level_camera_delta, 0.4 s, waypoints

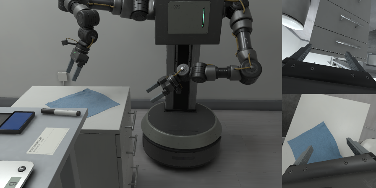R -351 476 1198, -45 87 -22, -45 0 89, 110. L 37 615 1230, -83 54 -13, 15 0 -99, 110. Camera 708, -1 44 90, 100 2 0

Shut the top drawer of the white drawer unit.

done
